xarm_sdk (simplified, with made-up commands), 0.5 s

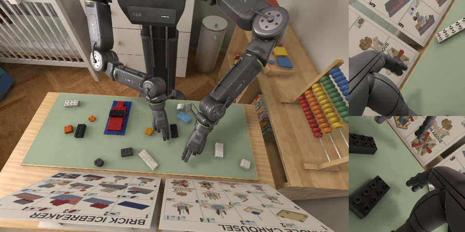R 488 87 57, -1 1 -100, 96 28 0, 81, tips 13 -11 103, 20 89 104, 5 89 105, -8 34 55, -18 33 50. L 584 201 86, 0 -1 -100, -90 43 0, 81, tips 12 11 103, 20 -89 104, 6 -89 106, -8 -34 55, -17 -33 50. Base. Camera 803 132 700, -51 0 -86, -5 100 3
right.set_servo_cartesian([488.5, 87.0, 56.5, -179.8, -0.5, 106.1])
right.set_gripper_position(850)
right.move_thumb(13.1, -10.5, 103.3)
right.move_index(19.7, 88.9, 104.3)
right.move_middle(4.9, 89.2, 105.4)
right.move_ring(-8.3, 34.2, 55.3)
right.move_little(-18.0, 32.9, 49.6)
left.set_servo_cartesian([584.2, 200.7, 86.1, -179.8, -0.4, -115.2])
left.set_gripper_position(850)
left.move_thumb(12.4, 10.8, 103.1)
left.move_index(19.5, -89.1, 104.3)
left.move_middle(5.6, -89.2, 105.6)
left.move_ring(-8.4, -33.8, 55.3)
left.move_little(-17.5, -32.7, 49.6)
base.move(0.0, 0.0, 0.0)

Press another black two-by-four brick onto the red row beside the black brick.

right.set_servo_cartesian([479.7, 131.7, 50.2, -180.0, 0.0, 99.5])
right.move_thumb(13.1, -10.6, 103.5)
right.move_index(19.7, 89.1, 104.8)
right.move_middle(4.9, 88.6, 105.3)
right.move_ring(-8.3, 34.2, 54.9)
right.move_little(-17.4, 33.1, 49.0)
left.set_servo_cartesian([588.5, 209.8, 85.8, -179.8, 0.1, -115.4])
left.move_thumb(12.5, 11.0, 103.3)
left.move_index(19.4, -88.6, 104.8)
left.move_middle(5.5, -88.7, 105.5)
left.move_ring(-8.4, -33.9, 55.5)
left.move_little(-17.2, -32.7, 49.6)
base.move(-0.2, 0.2, 0.0)
